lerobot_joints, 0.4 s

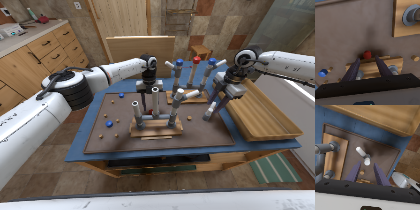R joints 95 55 -102 94 -85 81 -63, 483 -303 122, -2 5 -100, -98 -20 0, 49. L joints 82 -1 -95 42 -84 90 -136, 532 23 62, -21 -1 -98, 2 -100 0, 59. Torso joints 351. Base. Head -2 50. Camera 147 -2 545, 64 -2 -77, -3 -100 0
{"right_j1.pos": 95.3, "right_j2.pos": 55.5, "right_j3.pos": -101.7, "right_j4.pos": 94.5, "right_j5.pos": -84.8, "right_j6.pos": 81.3, "right_j7.pos": -63.2, "right_grip.pos": 38, "left_j1.pos": 82.1, "left_j2.pos": -1.3, "left_j3.pos": -94.5, "left_j4.pos": 41.7, "left_j5.pos": -83.6, "left_j6.pos": 89.8, "left_j7.pos": -136.1, "left_grip.pos": 46, "t1.pos": 350.6, "forward.pos": 0.0, "left.pos": 0.0, "turn_left.pos": 0.0, "pan.pos": -1.9, "tilt.pos": 49.9}

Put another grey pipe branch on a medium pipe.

{"right_j1.pos": 95.3, "right_j2.pos": 55.5, "right_j3.pos": -101.7, "right_j4.pos": 94.5, "right_j5.pos": -84.8, "right_j6.pos": 81.3, "right_j7.pos": -63.2, "right_grip.pos": 38, "left_j1.pos": 79.3, "left_j2.pos": -2.8, "left_j3.pos": -95.5, "left_j4.pos": 38.6, "left_j5.pos": -84.7, "left_j6.pos": 87.3, "left_j7.pos": -137.7, "left_grip.pos": 46, "t1.pos": 350.6, "forward.pos": 0.0, "left.pos": 0.0, "turn_left.pos": 0.0, "pan.pos": -1.8, "tilt.pos": 49.9}
